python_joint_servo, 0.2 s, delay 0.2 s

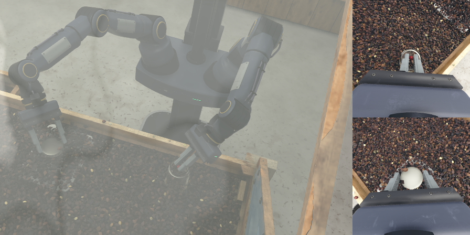R joints 14 52 0 32 24 72 -70, 729 -300 100, 49 53 -69, 74 -67 0, 63. L joints -18 40 -18 66 26 49 123, 675 86 108, 46 -48 -74, -72 -69 0, 12. Torso joints 520. Camera 1331 124 1113, -63 -8 -77, -26 96 12
right.servo_j([0.245, 0.900, -0.007, 0.555, 0.411, 1.255, -1.222])
right.gripper.move(0.063)
left.servo_j([-0.322, 0.691, -0.318, 1.144, 0.458, 0.854, 2.155])
left.gripper.move(0.012)
torso.move(0.520)

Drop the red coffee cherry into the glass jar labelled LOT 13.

right.gripper.move(0.051)
left.servo_j([-0.321, 0.693, -0.318, 1.140, 0.458, 0.857, 2.155])
left.gripper.move(0.027)
